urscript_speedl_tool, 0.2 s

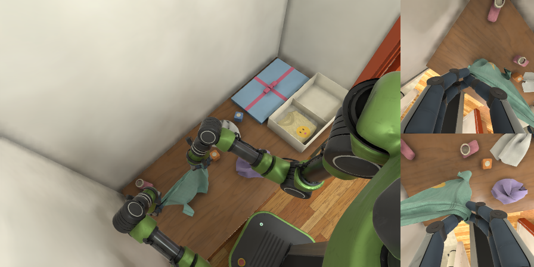R -133 949 318, 0 100 -1, 81 0 59, 0, tips 0 -5 146, 12 6 148, -12 4 147. L -308 949 161, 0 100 -1, 23 0 97, 0, tips 0 1 145, 12 -4 146, -12 -1 146. Base. Camera 1257, -13 89 43, 99 15 0

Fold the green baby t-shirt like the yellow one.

speedl(in_tool([0.087, -0.012, 0.113, 0.00, 0.00, 0.00]), a=5) # right
rq_move(255) # right
set_thumb([0.000, 0.000, 0.000]) # right
set_index([0.000, 0.000, 0.000]) # right
set_middle([0.000, 0.000, 0.000]) # right
speedl(in_tool([0.071, 0.050, 0.114, 0.02, -0.03, 0.03]), a=5) # left
rq_move(255) # left
set_thumb([0.000, 0.000, 0.000]) # left
set_index([0.000, 0.000, 0.000]) # left
set_middle([0.000, 0.000, 0.000]) # left
set_base([0.000, 0.000, 0.00])
